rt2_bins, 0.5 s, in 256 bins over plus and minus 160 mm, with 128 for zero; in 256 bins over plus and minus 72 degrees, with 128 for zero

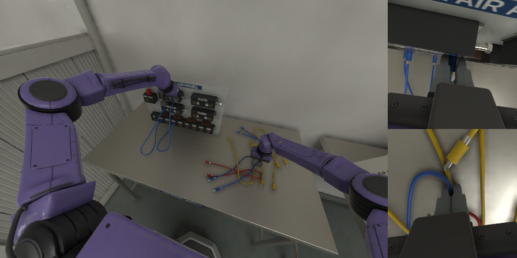R 603 -175 13, 4 0 -100, -4 -100 0, 5. L 683 345 280, 53 1 -85, 3 -100 1, 13. Base. Head 20 46. Camera 120 27 690, 66 24 -72, 34 -94 0

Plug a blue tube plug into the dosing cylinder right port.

0 128 127 128 128 128 128 255 120 127 128 128 128 128 255 128 128 128 128 128
